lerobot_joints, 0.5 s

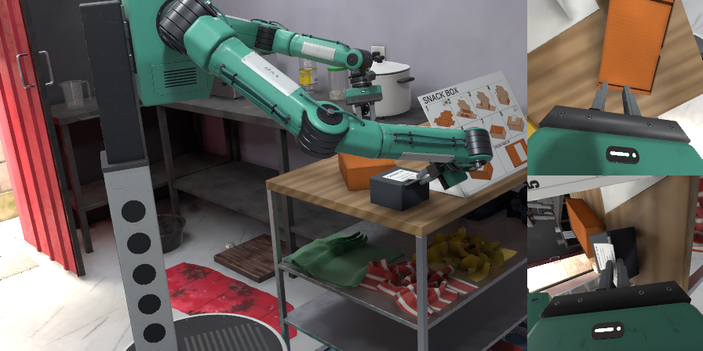R joints 41 39 -40 51 107 -94 -25, 612 -350 84, -18 81 -56, 23 -52 -82, 8. L joints 72 24 -90 79 89 -66 -53, 636 39 137, -5 -32 -95, -97 25 -4, 28. Torso joints 767. Base. Camera -141 -1699 629, 23 92 -32, 96 -27 -10
{"right_j1.pos": 40.7, "right_j2.pos": 39.4, "right_j3.pos": -39.5, "right_j4.pos": 50.9, "right_j5.pos": 107.1, "right_j6.pos": -93.9, "right_j7.pos": -24.6, "right_grip.pos": 7, "left_j1.pos": 71.8, "left_j2.pos": 24.3, "left_j3.pos": -90.3, "left_j4.pos": 79.1, "left_j5.pos": 88.5, "left_j6.pos": -65.7, "left_j7.pos": -52.8, "left_grip.pos": 26, "t1.pos": 767.3, "forward.pos": 0.0, "left.pos": 0.0, "turn_left.pos": 0.0}

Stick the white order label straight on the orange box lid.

{"right_j1.pos": 40.0, "right_j2.pos": 41.2, "right_j3.pos": -38.6, "right_j4.pos": 55.9, "right_j5.pos": 107.4, "right_j6.pos": -93.5, "right_j7.pos": -21.3, "right_grip.pos": 2, "left_j1.pos": 71.8, "left_j2.pos": 24.3, "left_j3.pos": -90.2, "left_j4.pos": 79.1, "left_j5.pos": 88.6, "left_j6.pos": -65.7, "left_j7.pos": -52.8, "left_grip.pos": 26, "t1.pos": 767.0, "forward.pos": 0.0, "left.pos": -0.1, "turn_left.pos": 0.0}
